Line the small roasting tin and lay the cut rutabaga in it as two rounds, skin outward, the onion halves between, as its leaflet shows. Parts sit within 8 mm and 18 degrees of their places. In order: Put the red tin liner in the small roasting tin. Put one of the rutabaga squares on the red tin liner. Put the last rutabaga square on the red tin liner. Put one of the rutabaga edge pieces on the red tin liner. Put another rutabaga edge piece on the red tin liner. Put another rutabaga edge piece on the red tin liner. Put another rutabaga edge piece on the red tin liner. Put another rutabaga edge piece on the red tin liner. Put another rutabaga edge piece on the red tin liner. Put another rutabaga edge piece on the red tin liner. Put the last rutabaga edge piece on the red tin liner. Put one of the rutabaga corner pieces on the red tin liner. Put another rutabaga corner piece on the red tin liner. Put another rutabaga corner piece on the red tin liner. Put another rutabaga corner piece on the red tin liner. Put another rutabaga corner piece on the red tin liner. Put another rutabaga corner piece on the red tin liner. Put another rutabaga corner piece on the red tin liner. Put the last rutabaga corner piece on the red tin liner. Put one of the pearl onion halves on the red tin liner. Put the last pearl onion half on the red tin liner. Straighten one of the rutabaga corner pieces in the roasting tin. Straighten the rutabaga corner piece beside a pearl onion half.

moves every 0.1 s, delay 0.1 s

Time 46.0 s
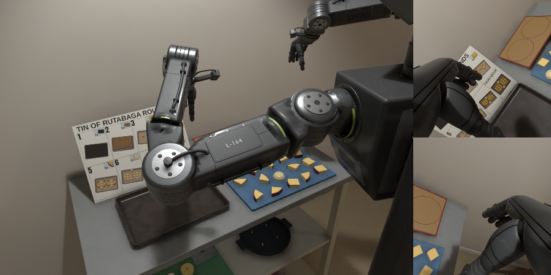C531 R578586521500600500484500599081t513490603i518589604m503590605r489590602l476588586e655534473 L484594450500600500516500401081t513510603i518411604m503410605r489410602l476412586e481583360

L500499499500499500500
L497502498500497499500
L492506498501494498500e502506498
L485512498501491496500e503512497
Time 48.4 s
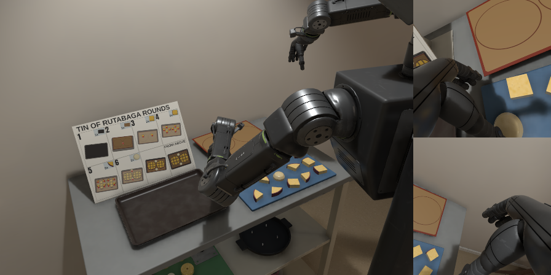C531 R578586521500600500484500599081t513490603i518589604m503590605r489590602l476588586e655534473 L512675503527596497565479427081t513510603i518411604m503410605r489410602l476412586e505631412

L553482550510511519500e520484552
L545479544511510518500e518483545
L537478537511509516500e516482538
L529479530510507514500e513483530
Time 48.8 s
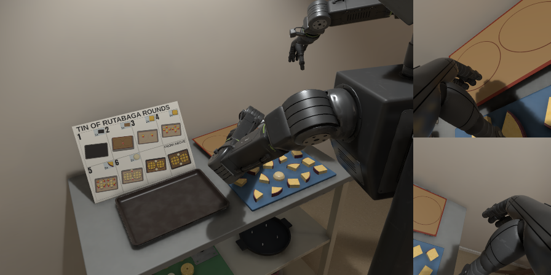C531 R578586521500600500484500599081t513490603i518589604m503590605r489590602l476588586e654534473 L530671521506600504558499419081t513510603i518411604m503410605r489410602l476412586e511626429

L521482522508505511500e510486523
L514486515506504508500e507490517
L508491508
hold
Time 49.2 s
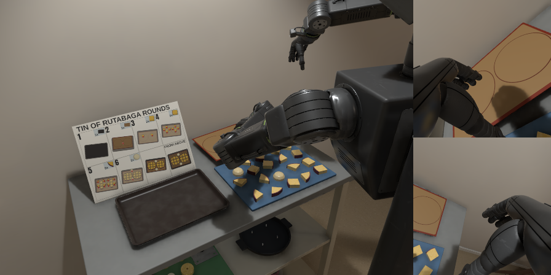C531 R578586521500600500484500599081t513490603i518589604m503590605r489590602l476588586e654534473 L537665530494599513552514416081t513510603i518411604m503410605r489410602l476412586e515621438

hold
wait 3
L501499498
hold
hold
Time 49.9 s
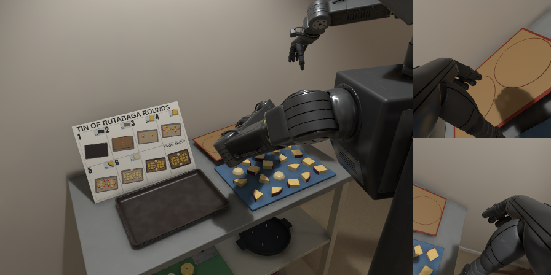C531 R578586521500600500484500599081t513490603i518589604m503590605r489590602l476588586e655534473 L538664531492599515550517415081t513510603i518411604m503410605r489410602l476412586e515621439

L501499498
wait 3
L500503500503500503500t500495501i500505501m500505500r500505500l500503502
L500508501507500505500t500490501i500510501m500511500r500511500l500508504
L500512501510500506500t500489501i500512501m500512500r500512500l500509504
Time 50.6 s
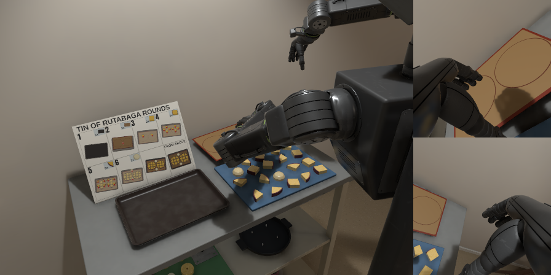C531 R578586521500600500484500599081t513490603i518589604m503590605r489590602l476588586e654534473 L538664531490598516550519416081t513508604i518414605m503413605r490413602l476414587e515621438

L500513502512500507500t500487500i500512500m500512500r500512500l501509504
L500513502512500507500t500488500i500511500m500512500r500512500l501507502
L500514502512500507500t500488500i500511500m500512500r500512500l500510502
L499513502512500507500t500495500i500501500m500501500r500506500
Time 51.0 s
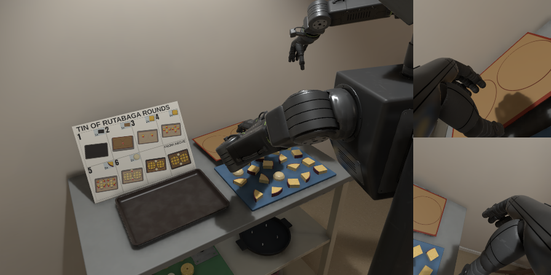C531 R578586521500600500484500599081t513490603i518589604m503590605r489590602l476588586e654534473 L537669533483594528548533419051t513493605i518429606m503429605r490429602l477425591e516624436

L499514501512500507500t501483498i500508499m500504499r500505500l500507500
L499514502512500507500t500497500i500504500m500504500r500503500l500503500
L499515501512500507500t500498500m500505500l500503500
L500516501512500507500t500497500i500503500m500501500
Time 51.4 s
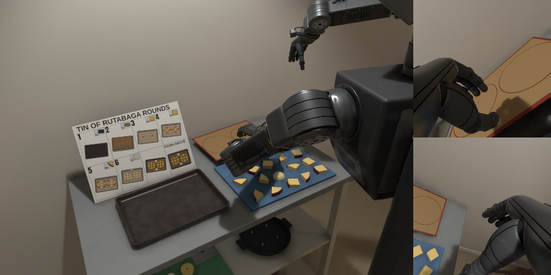C531 R578586521500600500484500599081t513490603i518589604m503590605r489590602l476588586e654534473 L537673534476589539546546424034t513481604i518436605m503433605r490435602l477433592e519627435

L500517500511500507500t500502500i500500499m500501500
L501518499511500507500i500499500
L502519498510500506500i500499500
L501517499510500506500
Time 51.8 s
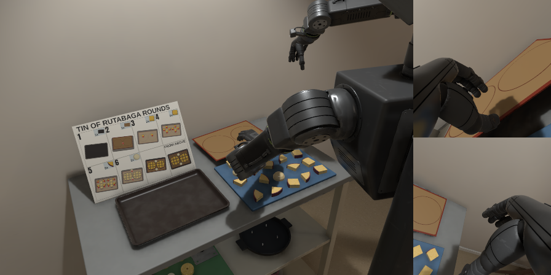C531 R578586521500600500484500599081t513490603i518589604m503590605r489590602l476588586e654534473 L536679535469580551541560431035t513484604i518436605m503436605r490436602l477434592e524630434

L499514502509500505500
L497509505507500504500
L495505508505500503500
L494502510504500503500
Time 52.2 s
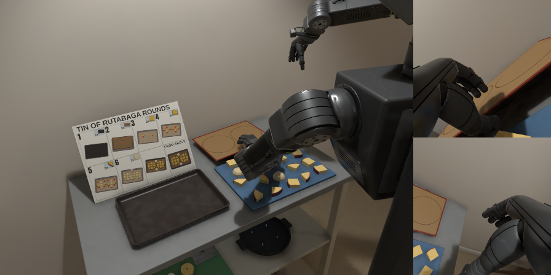C531 R578586521500600500484500599081t513490603i518589604m503590605r489590602l476588586e654534473 L536683536465573558538568437036t513485604i518437605m503436605r490436602l477434592e530632435

L494502510504500503500
L496501506
hold
hold
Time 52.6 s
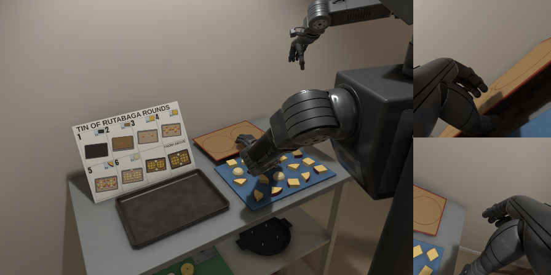C531 R578586521500600500484500599081t513490603i518589604m503590605r489590602l476588586e654534473 L534684539463569561535572440036t513485604i518437605m503436605r490436602l477434592e534631438

hold
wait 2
L500499499t500495500i500505500m500505500r500505500l500504500
hold
Lm500505500r500505500l500504500
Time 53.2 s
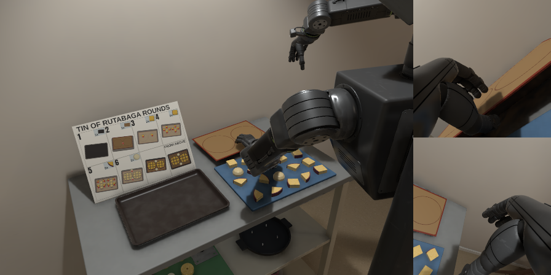C531 R578586521500600500484500599081t513490603i518589604m503590605r489590602l476588586e654534473 L534684539463569561535572440032t513483604i518439605m503438605r490438602l477436592e534631438

Lt500501500i500504500m500505500r500505500l500504500
Li500504500m500505500r500505500l500504500
Li500504500m500505500r500505500l500505500
Li500504500m500505500r500505500l500505500
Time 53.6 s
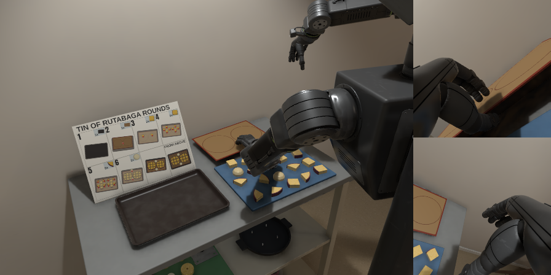C531 R578586521500600500484500599081t513490603i518589604m503590605r489590602l476588586e654534473 L533684539463569561535572440025t513482604i518444605m503445605r490444602l477441592e535631438

Li500504500m500505500r500505500l500506500
Li500504500m500505500r500505500l500506500
Li500505500m500505500r500505500l500506500
Li500505500m500505500r500505500l500506500
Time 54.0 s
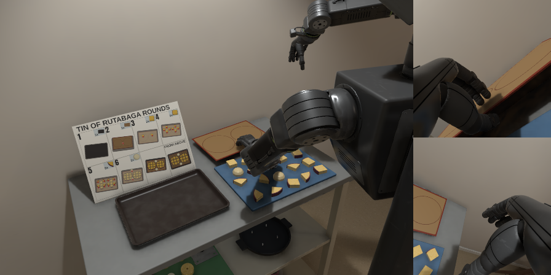C531 R578586521500600500484500599081t513490603i518589604m503590605r489590602l476588586e654534473 L533684539463569561535572440021t513483604i518448605m504450605r490450602l477447592e535631438

Li500505500m500505500r500505500l500506500
Li500505500m500505500r500505500l500505500
Li500505500m500500499
Lt500495500i500501500m500502499r500504500l501504500
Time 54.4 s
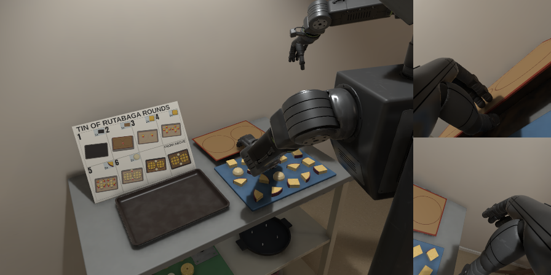C531 R578586521500600500484500599081t513490603i518589604m503590605r489590602l476588586e654534473 L534684539462569562535572440016t513483604i518455606m503454606r490456602l476455592e534631438

Lt500489498i500503498m500503498
Lr500502499
Lt501490498i500505498m500505498r500503499l500503499
L500495499501500500500t501491499m500506498r501504498
L500487499504500501500t501490499i499505499m501507498
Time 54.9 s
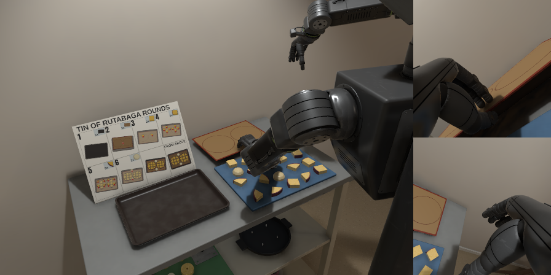C531 R578586521500600500484500599081t513490603i518589604m503590605r489590602l476588586e654534473 L534684539462569562535572440012t513480604i518456605m503454606r489457603l477458592e535631438

L500480498506500503500t501489498r501505498
L500475498507500504500t501488498i499505498m501507497r501504498
L501474498508501504500t500488497i500507497m500507497
L501473499508501504500t500489497i500508497m500507497r501503498e489495501
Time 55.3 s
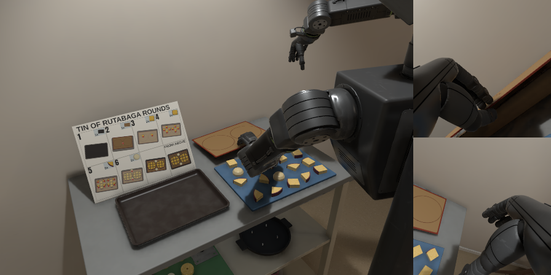C531 R578586521500600500484500599081t513490603i518589604m503590605r489590602l476588586e654534473 L533679539461565565533576444005t513475604i517458605m504457605r490460602l477460591e532631437

L501472499509501504500t500490497
L501471499509500505500
L501470498509500505500t500490497
L500467498508500505500m500504498
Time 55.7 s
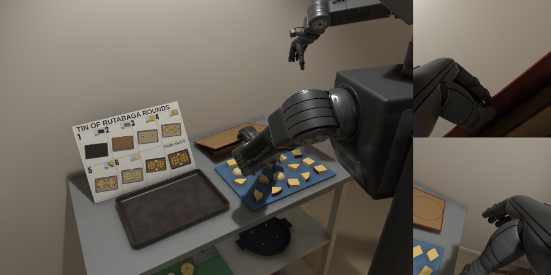C531 R578586521500600500484500599081t513490603i518589604m503590605r489590602l476588586e654534473 L533670540458556571529583452000t513472603i518461604m504461604r490461601l477460591e528630437

L500463498508500505500i499505498
L501460498507500504500t501490497m500505498
L501458498507500504500i499506498r500501499e490499495
L501457498507500504500e493502493
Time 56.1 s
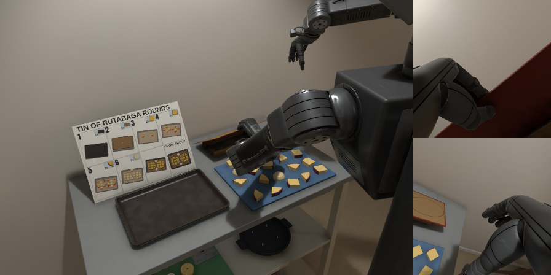C531 R578586521500600500484500599081t513490603i518589604m503590605r489590602l476588586e655534473 L533659539455548576524588459000t513471603i518461604m503461604r490461601l477460591e523628436

L500458498507500504500t501489497i499507497m501505498e495503493
L500461499507500504500
L500469499i498508496r500498501
hold
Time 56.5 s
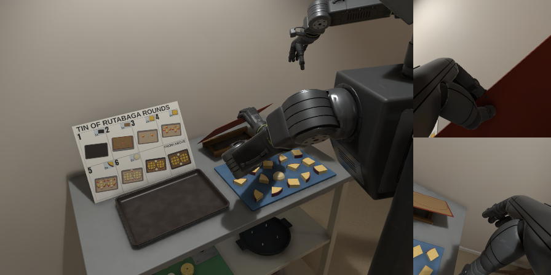C531 R578586521500600500484500599081t513490603i518589604m503590605r489590602l476588586e655534473 L533647539454541579521591464000t513472603i518461605m503462605r490461600l477460591e520629433

hold
L501497499m501505497
hold
hold
